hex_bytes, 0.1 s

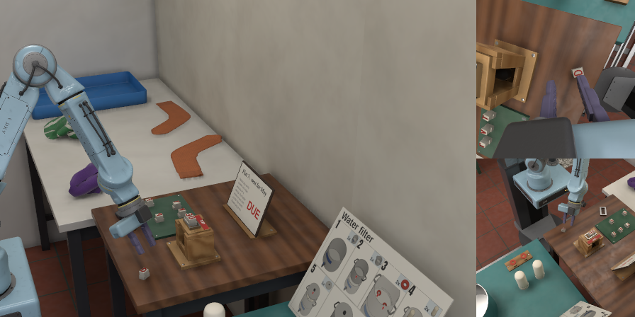R -234 910 1457, 42 87 -25, -61 7 -79, 30. Base. Camera 991, 0 42 91, 100 1 0

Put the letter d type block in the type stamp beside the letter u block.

7BF8558427F97F37AF93B800800800
